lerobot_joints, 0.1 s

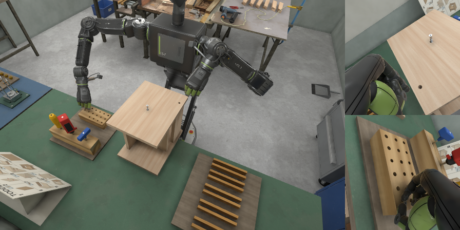R joints 80 77 -111 97 98 -23 -39, 462 -386 854, 14 -13 -98, 70 72 0, 0, tips 18 36 105, 19 57 106, 6 44 65, -10 42 57, -22 41 52. L joints 75 65 -37 132 86 -94 59, 376 210 1174, -3 -21 -98, -99 13 0, 0, tips 21 -44 80, 18 -48 125, 7 -44 74, -10 -40 67, -22 -39 59. Torso joints 459. Base. Camera 995 379 1778, -60 -22 -77, -41 91 6
{"right_j1.pos": 80.3, "right_j2.pos": 76.7, "right_j3.pos": -110.7, "right_j4.pos": 97.0, "right_j5.pos": 98.1, "right_j6.pos": -22.7, "right_j7.pos": -38.7, "right_grip.pos": 0, "right_thumb_x.pos": 17.6, "right_thumb_y.pos": 36.4, "right_thumb_z.pos": 105.0, "right_index_x.pos": 18.7, "right_index_y.pos": 56.9, "right_index_z.pos": 106.2, "right_middle_x.pos": 6.1, "right_middle_y.pos": 44.2, "right_middle_z.pos": 64.8, "right_ring_x.pos": -10.1, "right_ring_y.pos": 42.3, "right_ring_z.pos": 57.3, "right_little_x.pos": -21.6, "right_little_y.pos": 41.0, "right_little_z.pos": 52.0, "left_j1.pos": 75.3, "left_j2.pos": 65.2, "left_j3.pos": -36.9, "left_j4.pos": 132.1, "left_j5.pos": 86.4, "left_j6.pos": -94.1, "left_j7.pos": 58.7, "left_grip.pos": 0, "left_thumb_x.pos": 20.7, "left_thumb_y.pos": -44.0, "left_thumb_z.pos": 80.2, "left_index_x.pos": 17.5, "left_index_y.pos": -47.8, "left_index_z.pos": 124.5, "left_middle_x.pos": 6.6, "left_middle_y.pos": -43.9, "left_middle_z.pos": 74.2, "left_ring_x.pos": -10.1, "left_ring_y.pos": -39.8, "left_ring_z.pos": 66.5, "left_little_x.pos": -22.1, "left_little_y.pos": -38.9, "left_little_z.pos": 59.4, "t1.pos": 459.0, "forward.pos": 0.0, "left.pos": 0.0, "turn_left.pos": 0.0}

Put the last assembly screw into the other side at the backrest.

{"right_j1.pos": 80.2, "right_j2.pos": 76.7, "right_j3.pos": -110.7, "right_j4.pos": 96.7, "right_j5.pos": 98.3, "right_j6.pos": -22.9, "right_j7.pos": -39.1, "right_grip.pos": 0, "right_thumb_x.pos": 17.6, "right_thumb_y.pos": 37.6, "right_thumb_z.pos": 104.6, "right_index_x.pos": 18.7, "right_index_y.pos": 53.9, "right_index_z.pos": 106.2, "right_middle_x.pos": 6.1, "right_middle_y.pos": 44.2, "right_middle_z.pos": 64.8, "right_ring_x.pos": -10.2, "right_ring_y.pos": 41.9, "right_ring_z.pos": 57.6, "right_little_x.pos": -21.2, "right_little_y.pos": 41.0, "right_little_z.pos": 51.9, "left_j1.pos": 75.4, "left_j2.pos": 65.1, "left_j3.pos": -37.0, "left_j4.pos": 132.1, "left_j5.pos": 86.4, "left_j6.pos": -94.2, "left_j7.pos": 58.7, "left_grip.pos": 0, "left_thumb_x.pos": 20.9, "left_thumb_y.pos": -44.8, "left_thumb_z.pos": 80.7, "left_index_x.pos": 16.8, "left_index_y.pos": -48.4, "left_index_z.pos": 124.1, "left_middle_x.pos": 6.6, "left_middle_y.pos": -43.9, "left_middle_z.pos": 74.1, "left_ring_x.pos": -10.2, "left_ring_y.pos": -39.8, "left_ring_z.pos": 66.4, "left_little_x.pos": -21.9, "left_little_y.pos": -39.0, "left_little_z.pos": 59.8, "t1.pos": 459.0, "forward.pos": 0.0, "left.pos": 0.1, "turn_left.pos": 0.0}
